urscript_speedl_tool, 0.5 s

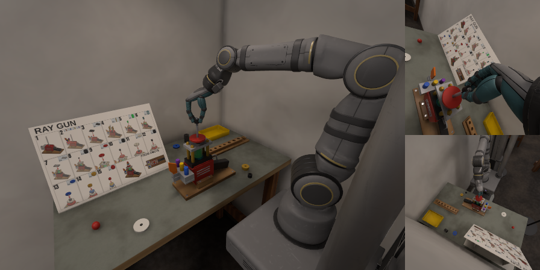R -29 235 594, -2 100 -1, -92 -2 40, 10, tips 14 23 105, 21 47 106, 6 46 106. Base. Camera 507, -1 45 89, 100 3 0

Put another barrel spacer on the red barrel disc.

speedl(in_tool([-0.001, 0.000, 0.023, 0.00, 0.00, 0.00]), a=5)
rq_move(255)
set_thumb([0.000, 0.000, 0.000])
set_index([0.000, 0.000, 0.000])
set_middle([0.000, 0.000, 0.000])
set_base([0.000, 0.000, 0.000])
